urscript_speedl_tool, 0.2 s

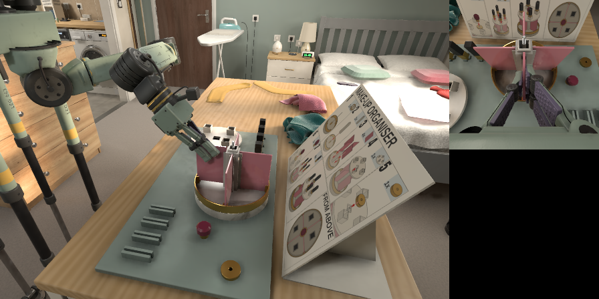R -32 322 516, 67 74 -13, -19 0 -98, 3. Base. Camera 458, 1 52 85, 100 -1 0

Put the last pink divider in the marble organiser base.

speedl(in_tool([-0.017, 0.000, 0.019, 0.00, 0.00, 0.00]), a=5)
rq_move(255)
set_base([0.000, 0.000, 0.00])
